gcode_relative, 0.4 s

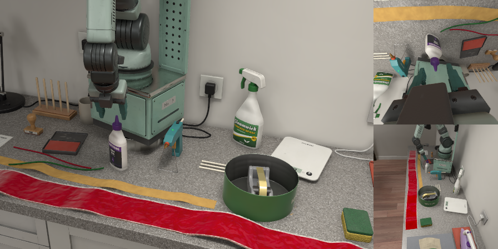R 206 80 206, -37 -20 -91, 47 -88 0, 54. Camera 1022 834 774, -75 -46 -48, -54 84 4

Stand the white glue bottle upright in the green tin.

G91 G1 X-17.0 Y-8.3 Z-40.8 A0.1 B0.0 C0.5 S53.8
